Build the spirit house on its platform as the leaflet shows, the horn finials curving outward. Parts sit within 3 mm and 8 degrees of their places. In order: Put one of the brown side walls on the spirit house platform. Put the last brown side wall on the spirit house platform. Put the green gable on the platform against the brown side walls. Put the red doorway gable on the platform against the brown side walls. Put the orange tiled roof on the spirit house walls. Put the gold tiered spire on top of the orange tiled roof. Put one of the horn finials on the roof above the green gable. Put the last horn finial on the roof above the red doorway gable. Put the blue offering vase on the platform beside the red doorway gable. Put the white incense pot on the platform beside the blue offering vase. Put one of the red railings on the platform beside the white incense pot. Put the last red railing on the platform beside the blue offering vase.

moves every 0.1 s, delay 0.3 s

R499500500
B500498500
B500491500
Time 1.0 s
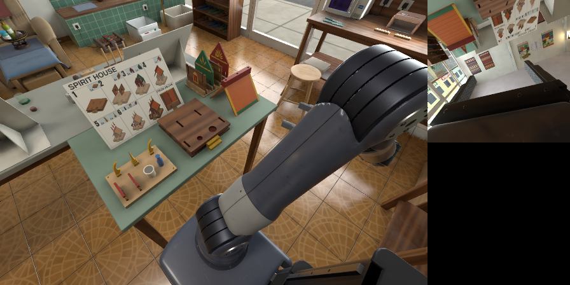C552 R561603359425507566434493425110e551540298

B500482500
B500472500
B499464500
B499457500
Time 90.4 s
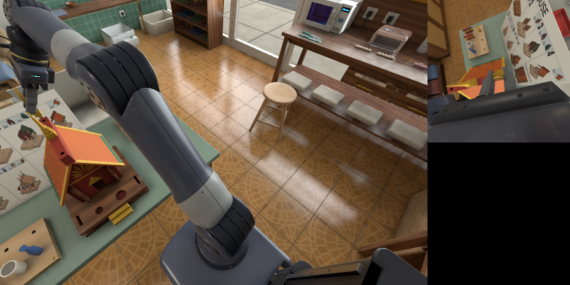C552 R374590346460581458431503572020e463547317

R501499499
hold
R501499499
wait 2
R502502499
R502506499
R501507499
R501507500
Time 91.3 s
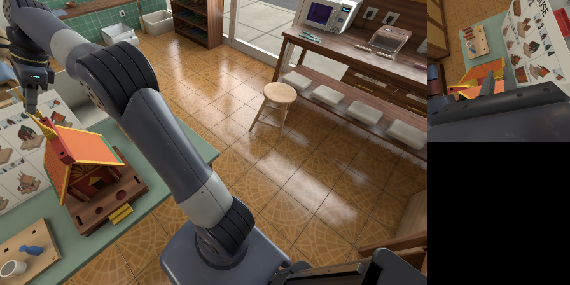C552 R374590346460581458431503573020e463547317

R501507500
R501507500
R502504500
hold
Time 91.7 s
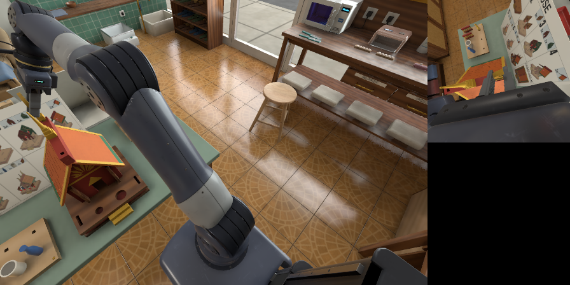C552 R374594346460581458431503572020e463547317

hold
R501500499501500500515
R501500499501500500514
hold
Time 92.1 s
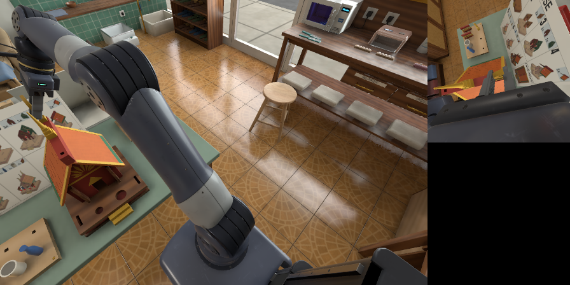C552 R374595346459581458431503573020e463546317

R502498500
hold
hold
R501499500
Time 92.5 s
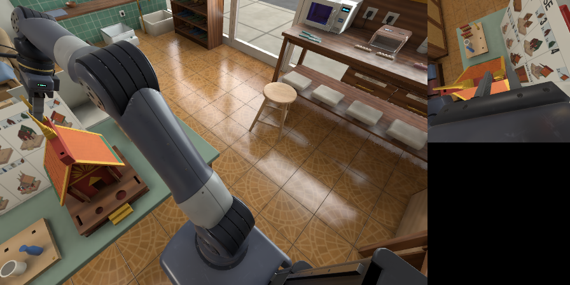C552 R374595346459582459431502573034e464546317

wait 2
R504491502
R506481505
R509473508
R512467509
R515459509
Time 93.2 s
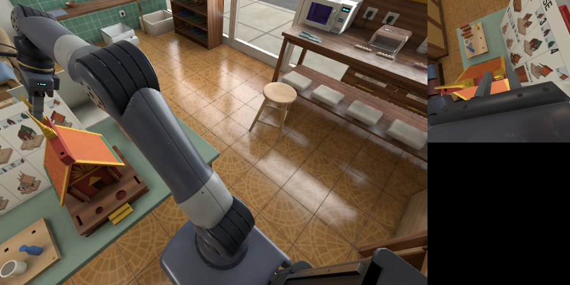C552 R375592347459582459431502573034e464546317

R516455507
R516462492
R513473476
R505494462500500501500
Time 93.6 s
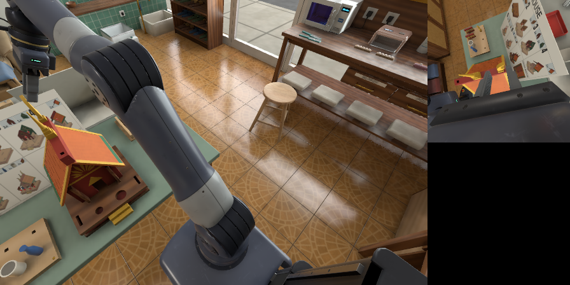C552 R380576351459582459431502573034e465547320

R496516457
R490528458
R487531461501500501500
R485533462
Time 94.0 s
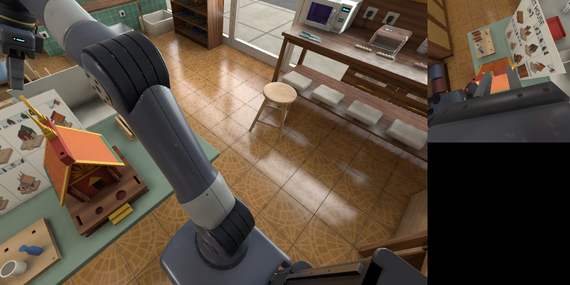C552 R383570339459581459431502573034e472538309

R484533464
R483533466
R482534465
R482534466
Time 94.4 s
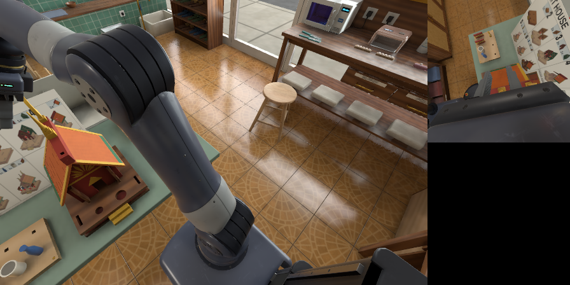C552 R377584322458581460431501573034e473535301

R480535467501499501500
R479534469
R479535468
R478535469
